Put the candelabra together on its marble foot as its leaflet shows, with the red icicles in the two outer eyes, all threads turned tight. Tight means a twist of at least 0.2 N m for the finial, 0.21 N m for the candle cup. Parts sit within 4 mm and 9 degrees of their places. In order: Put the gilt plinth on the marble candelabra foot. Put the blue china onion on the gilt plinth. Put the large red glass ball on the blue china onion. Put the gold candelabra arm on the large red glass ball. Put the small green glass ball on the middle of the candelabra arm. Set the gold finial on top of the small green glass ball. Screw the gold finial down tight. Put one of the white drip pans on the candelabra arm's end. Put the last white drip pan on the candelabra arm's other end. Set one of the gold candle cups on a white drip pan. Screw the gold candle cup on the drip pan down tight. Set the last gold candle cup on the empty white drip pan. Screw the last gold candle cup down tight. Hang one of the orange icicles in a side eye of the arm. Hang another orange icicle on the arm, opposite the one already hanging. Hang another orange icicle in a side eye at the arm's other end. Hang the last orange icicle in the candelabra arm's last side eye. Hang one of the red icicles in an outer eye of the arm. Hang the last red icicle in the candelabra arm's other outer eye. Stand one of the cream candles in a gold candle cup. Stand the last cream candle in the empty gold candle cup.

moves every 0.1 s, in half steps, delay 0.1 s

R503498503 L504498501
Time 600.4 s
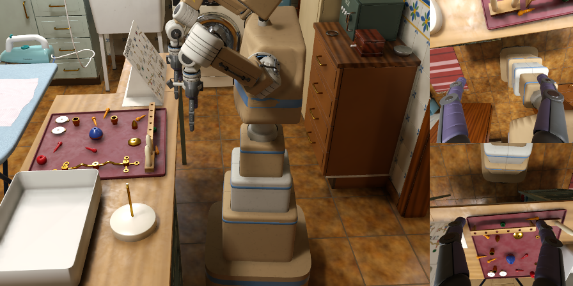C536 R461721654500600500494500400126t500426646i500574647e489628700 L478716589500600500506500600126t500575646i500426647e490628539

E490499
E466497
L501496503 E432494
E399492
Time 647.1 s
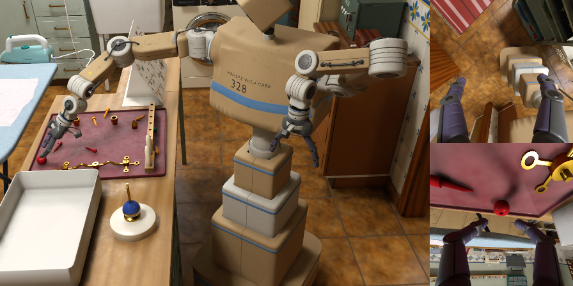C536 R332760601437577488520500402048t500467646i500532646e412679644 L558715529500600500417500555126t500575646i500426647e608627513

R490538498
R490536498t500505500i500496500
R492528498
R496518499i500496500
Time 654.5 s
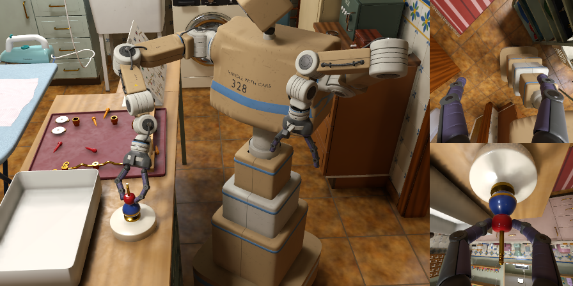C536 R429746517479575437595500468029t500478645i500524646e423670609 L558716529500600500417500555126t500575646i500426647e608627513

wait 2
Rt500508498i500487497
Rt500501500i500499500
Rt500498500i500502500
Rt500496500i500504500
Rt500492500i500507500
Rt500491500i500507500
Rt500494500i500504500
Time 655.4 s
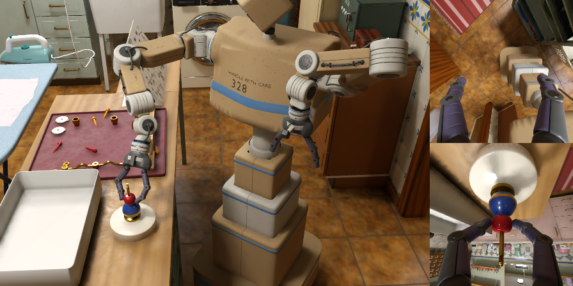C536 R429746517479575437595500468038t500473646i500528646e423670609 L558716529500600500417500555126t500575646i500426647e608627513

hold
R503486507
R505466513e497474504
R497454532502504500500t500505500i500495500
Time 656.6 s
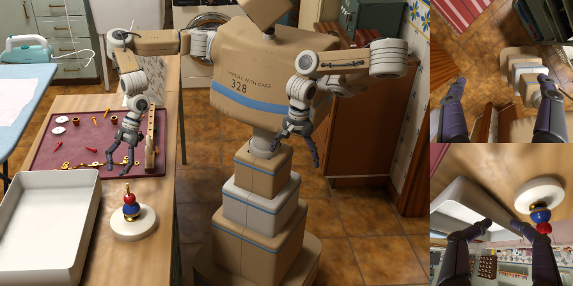C536 R410743553464580452580500440028t500476645i500521646e413665634 L558716529500600500417500555126t500575646i500426647e608627513

R439524606507528495500t500498501
R441528606508530493500
R441530606508532493500e499510565
R444534599508530493500e501510555
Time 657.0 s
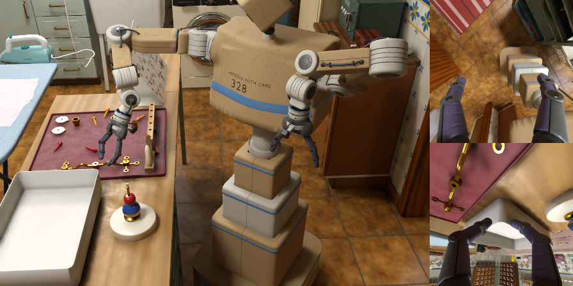C536 R398748572459583462568500427033t500475646i500524647e412668647 L558715529500600500417500555126t500575646i500426647e608627513

R448536589506528493500e503516552
R461536569505522495500e501516533
R474530544502514498500
R485520521502508500500
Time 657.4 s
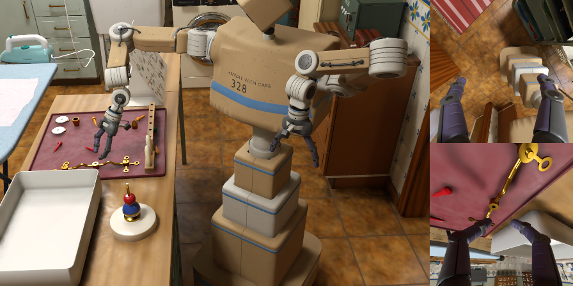C536 R388756591457586473553500415033t500475646i500524647e412670658 L558715529500600500417500555126t500575646i500426647e608627513

hold
R502498500
hold
hold
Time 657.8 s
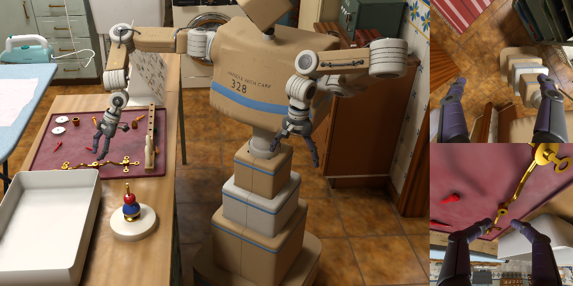C536 R385759594456587476550501413033t500475646i500524647e412671659 L558715529500600500417500555126t500575646i500426647e608627513

hold
hold
R505496497
hold
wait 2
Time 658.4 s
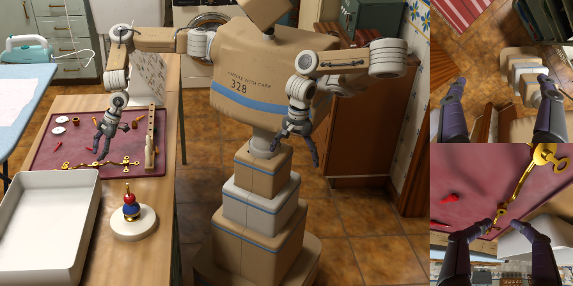C536 R386759593456587476550501413033t500475646i500524647e412671658 L558715529500600500417500555126t500575646i500426647e608627513

R498514500
R495532497498500500500
R493540496
R493536494t500505500i500494500
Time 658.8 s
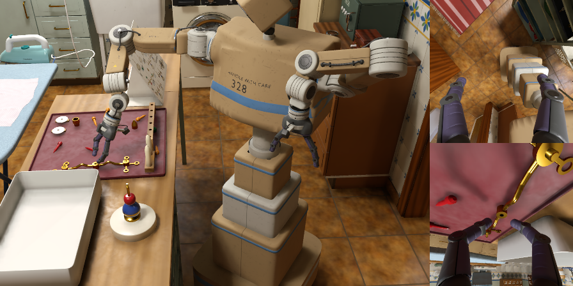C536 R384764593457587475550500413033t500475646i500524647e412674657 L558715529500600500417500555126t500575646i500426647e608627513

R495528497
R498518500t500506500
R500508500t500505500i500494500
Rt500505500i500494500
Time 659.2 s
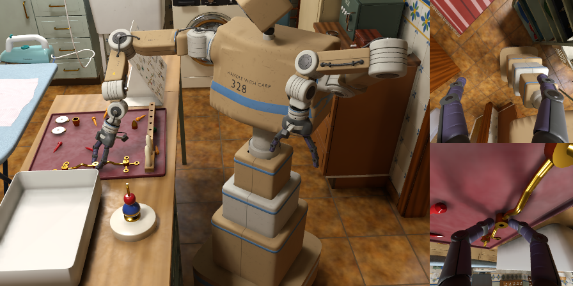C536 R383770592457587475550500413022t500480646i500519647e412676655 L558715529500600500417500555126t500575646i500426647e608627513

Rt500505500i500499500
Rt500506498i500491497
Rt500516492i500476488
Rt500523488i500464480
R504492501t500517492i500473487
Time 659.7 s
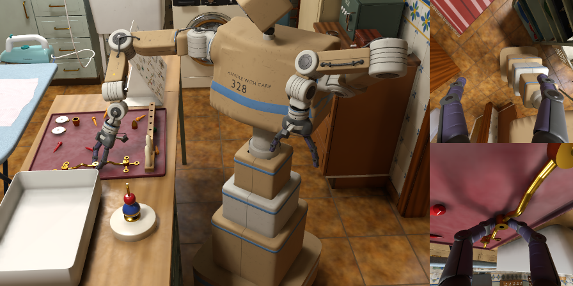C536 R383770592457587475550500413016t500484646i500517647e412676655 L558715529500600500417500555126t500575646i500426647e608627513

R504472501t500511495i500481492
R505446497
R509416488498494500500t500514494i500477490
R518392475498488502500t500513494i500479491e500458508
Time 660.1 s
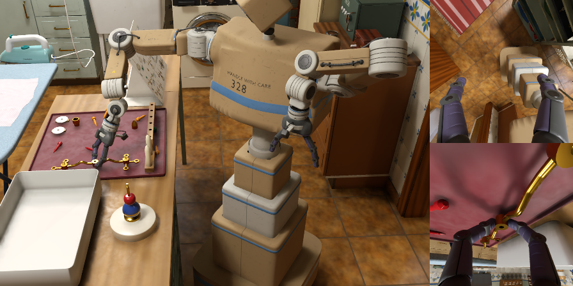C536 R383763591457587475550500414017t500483646i500517646e412673658 L558715529500600500417500555126t500575646i500426647e608627513

R524380462500480502500t500516493i500476489e501452496
R529376451499474504500t500519491i500472486e501452486
R532378445499472504500t500521490i500468483
R534380444497470504500t500524488i500465480
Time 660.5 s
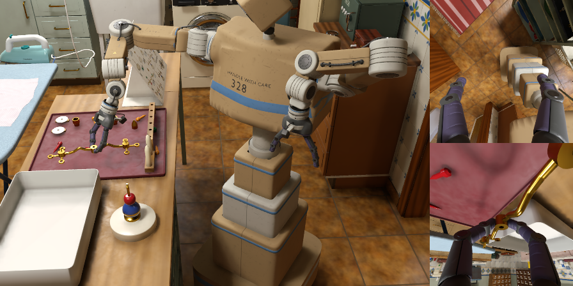C536 R387743585459586468561499421016t500484645i500516646e412665658 L558715529500600500417500555126t500575646i500426647e608627513

R539382441497466504500t500526486i500462477
R545386434495460503500
R551402423495454503500
R557416414493446505500t500525487e506466460
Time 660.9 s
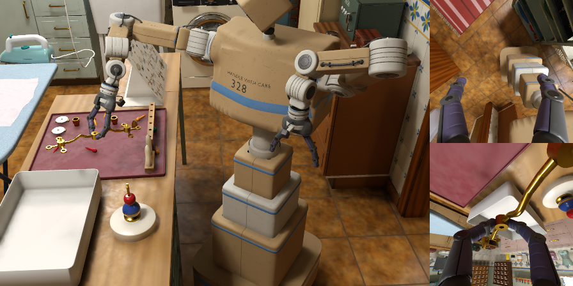C536 R396717570468584456581499441015t500484645i500516646e414655653 L558715529500600500417500555126t500575646i500426647e608627513

R565444405493438505500e505476458
R569466398491432502500e505486448
R569492394496432501500e507492426
R568508390500430500500
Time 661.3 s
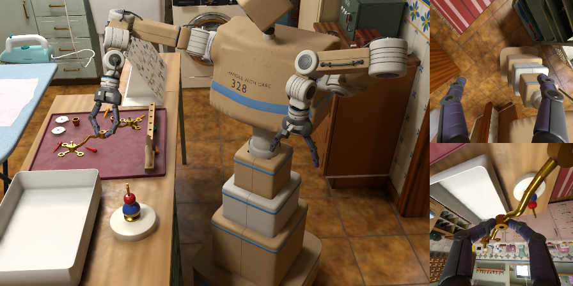C536 R409708550489581442598500481015t500484645i500516646e415651641 L558716529500600500417500555126t500575646i500426647e608627513

R564526389506432499500
R560536392510436502500
R553546403509446504500
R548550416509454504500
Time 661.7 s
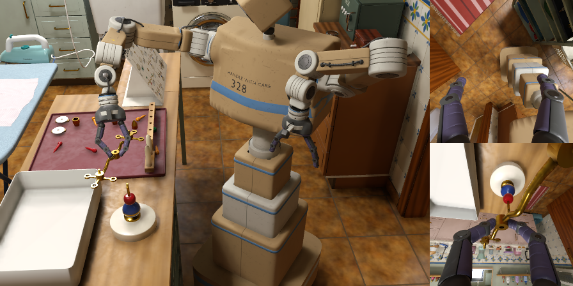C536 R422715527516584449596499528015t500484645i500516646e423652615 L558716529500600500417500555126t500575646i500426647e608627513

R532546445505468503500
R516534475502484502500
R505520495
R502504502
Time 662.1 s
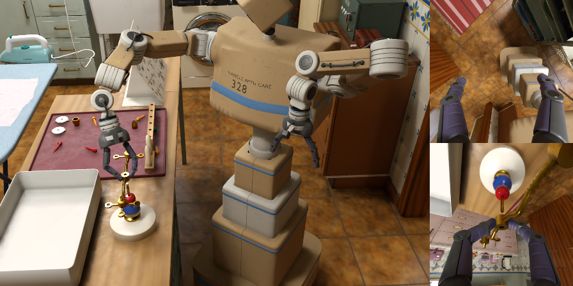C536 R428723517524587456588499547015t500484645i500516646e431655602 L558716528500600500417500555126t500575646i500426647e608627513

R501498504
hold
hold
hold
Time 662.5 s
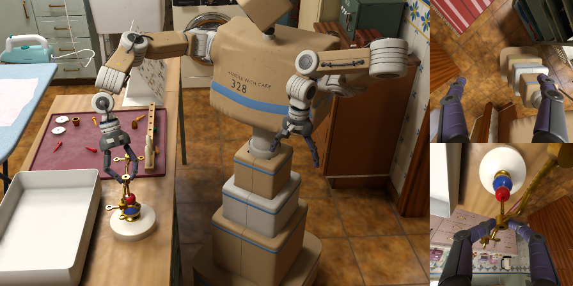C536 R428725516524587456589499546015t500484645i500516646e431656602 L558716529500600500417500555126t500575646i500426647e608627513

R501496506
hold
R501496506
hold
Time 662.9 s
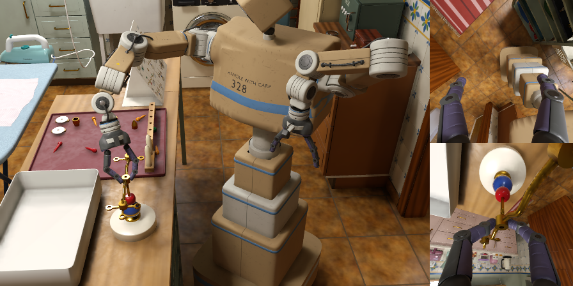C536 R428725517524587456589499546015t500484645i500516646e430656602 L558716529500600500417500555126t500575646i500426647e608627513

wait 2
R504498503
R503504505502498502500
R503506505
R503504505
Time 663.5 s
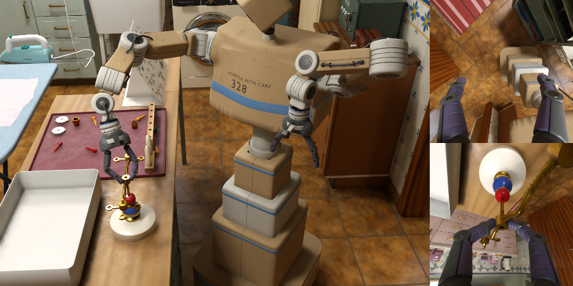C536 R428725517523587456588500547015t500484645i500516646e430656602 L558716529500600500417500555126t500575646i500426647e608627513

R503502505
R501500504
R502500502
R502500502
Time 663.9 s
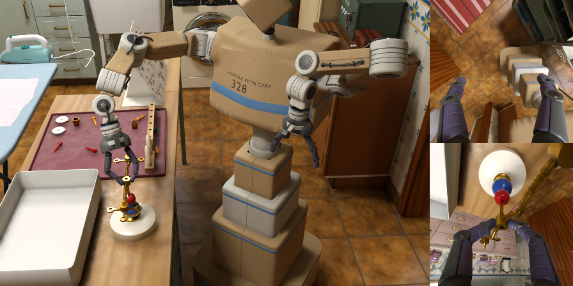C536 R428727517523587457588500547015t500484645i500516646e430657602 L558716529500600500417500555126t500575646i500426647e608627513

hold
R501498504
R503496505
R503496505502500500500
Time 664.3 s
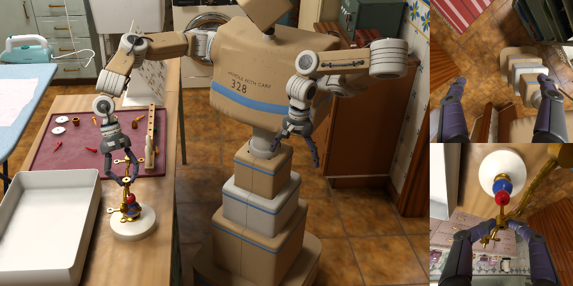C536 R428728517523587457588500547015t500484645i500516646e430658602 L558716529500600500417500555126t500575646i500426647e608627513

hold
hold
R501516504
R501536504
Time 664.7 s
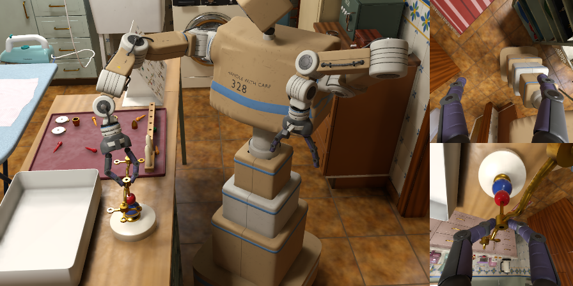C536 R428728517523588458588500547015t500484645i500516646e431657601 L558716529500600500417500555126t500575646i500426647e608627513

R501546504
R501540504
R501530504
R501516504
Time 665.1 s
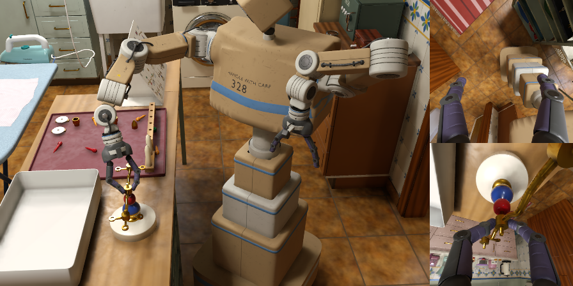C536 R428737517523588458588499547015t500484645i500516646e430663600 L558716529500600500417500555126t500575646i500426647e608627513

R503506505
hold
hold
R501498504t500519491i500470484
